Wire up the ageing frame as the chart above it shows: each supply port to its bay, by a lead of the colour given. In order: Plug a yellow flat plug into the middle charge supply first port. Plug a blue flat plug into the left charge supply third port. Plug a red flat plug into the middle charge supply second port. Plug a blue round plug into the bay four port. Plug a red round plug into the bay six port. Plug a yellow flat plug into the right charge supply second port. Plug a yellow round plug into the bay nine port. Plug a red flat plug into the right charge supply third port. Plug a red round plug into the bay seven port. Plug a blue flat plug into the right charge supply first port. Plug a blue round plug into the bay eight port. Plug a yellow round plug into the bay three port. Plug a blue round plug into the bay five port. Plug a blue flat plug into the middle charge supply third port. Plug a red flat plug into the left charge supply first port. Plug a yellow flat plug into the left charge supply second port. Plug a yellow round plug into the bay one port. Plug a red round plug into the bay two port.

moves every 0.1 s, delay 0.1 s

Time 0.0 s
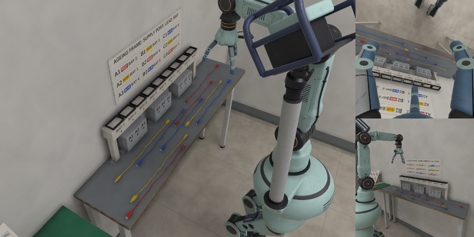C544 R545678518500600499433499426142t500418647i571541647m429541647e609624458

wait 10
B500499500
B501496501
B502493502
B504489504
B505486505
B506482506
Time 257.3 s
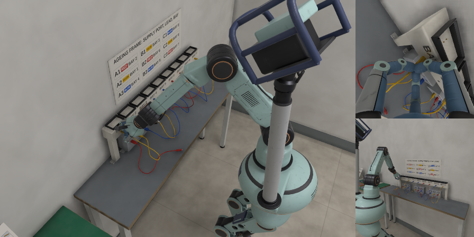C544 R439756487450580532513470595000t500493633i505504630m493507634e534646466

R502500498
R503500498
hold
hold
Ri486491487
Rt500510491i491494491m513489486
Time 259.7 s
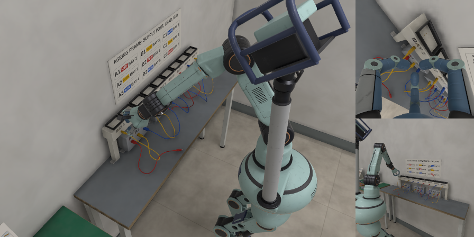C544 R448736483454580538526471592021t500481633i516509633m484509632e549636463

R528485498499527499500
R528491499499528499500
R528494500499529499500
R526498500499529499500
R525502501499529499500
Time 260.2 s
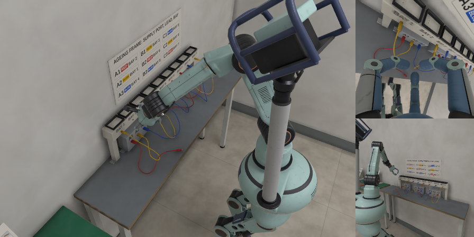C544 R463731483477582553564472571021t500481633i516509633m484509632e552634460

R523508503499529499500
R521513504499529499500
R519517505499529499500
R517522506499528500500
R515529508499529500500
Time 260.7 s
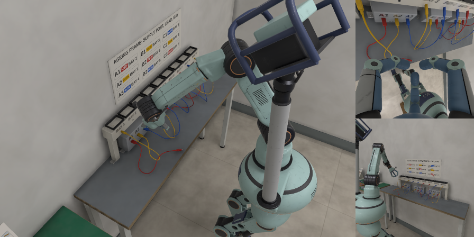C544 R477738485511583555593472524021t500481633i516509633m484509632e544639460

R514534509498529500500
R512539510498528500500
R511543511499528500500
R509546512499528501500
R508549512499527501500
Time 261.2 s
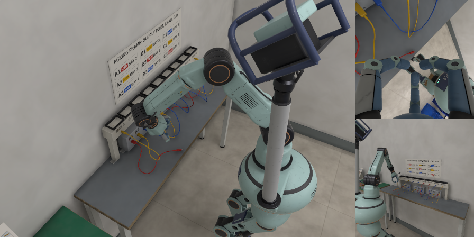C544 R484760490537584540592473472021t500481633i516509633m484509632e529651465

R508551513499526501500
R508551513499525501500
R509544511499518501500
R510536509500511501500
R509524506500505501500
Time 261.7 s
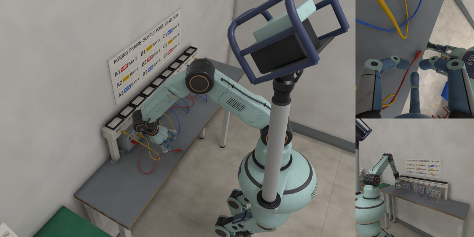C544 R490786495549584522574473439021t500481633i516509633m484509632e517667474

R507514503
R503505501
hold
hold
R500500500
hold
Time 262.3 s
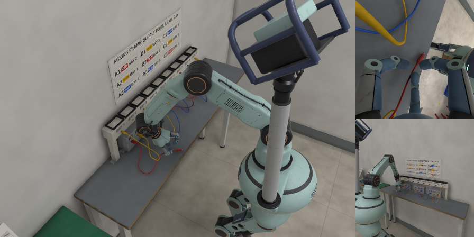C544 R491789496548585522574473438021t500481633i516509633m484509632e517668475

R501500498500497500500
R502500496500493500500
R504500492500486500500
R505500489500481500500
R506500487500479500500
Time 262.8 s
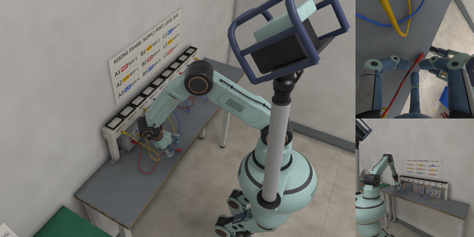C544 R493789494543585530584473454021t500481633i516509633m484509632e518665470

R506500488500479500500
R504500491500484500500
R503500494500490500500
hold
hold
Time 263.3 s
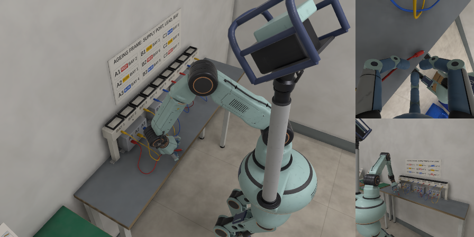C544 R495789490534585540593473476021t500481633i516509633m484509632e520661465

hold
hold
R506509510500503500500
R511518519500505500500
R509520516500504500500
R505517507
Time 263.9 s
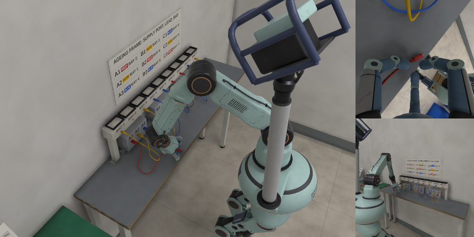C544 R498794495536585538592473472021t500481633i516509633m484509632e518665469

R502512502
R501507500t500505500i496497500m504497500
R500506500
R501507500i495497500
R501507500t500504501i501501500m503496501
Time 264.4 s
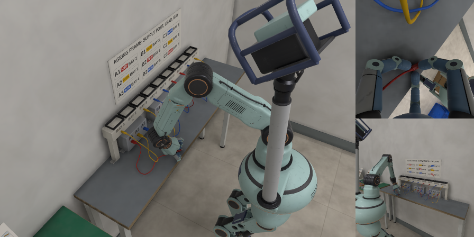C544 R498798496536585538592474471014t500485632i513507633m488509632e516667470

R502508500m503496501
Rt500499501
R502506500m503495500
R502503500t500504498i493496496m505494495
R502500501t500510494i486492490m511491489
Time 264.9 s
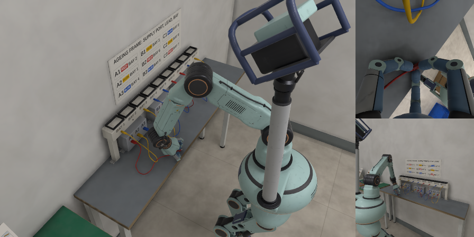C544 R498798495536585538592474471011t500487632i514508633m492507633e517667470

R502496501t500515490i482489485m516488483
R501491500i485491489m517487483
R500488500t500510494i495497499m513489488
R500489500m511488489
R500493500
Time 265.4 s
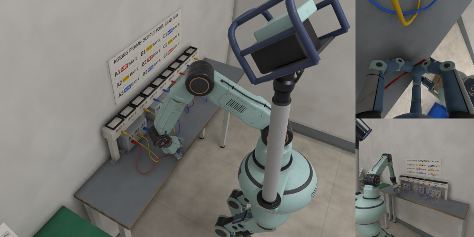C544 R499795496536585538592474471000t500489632i503502624m494509633e519664470

Rt500511493m512488488
hold
hold
R495501503500492500500i496497499
R491503506500484500500
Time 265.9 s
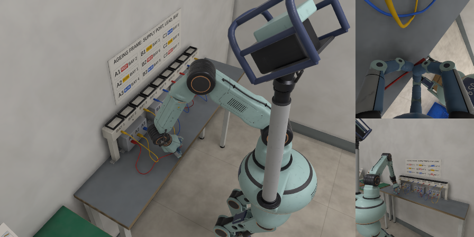C544 R499794496537585538592473471001t500489632i503502625m494509633e519664470

R490505507501483500500t500512493
R491506507501485500500
R494508504500491500500m512487487
R498510502m513489487
R499507501t500507494i499499500m508492490
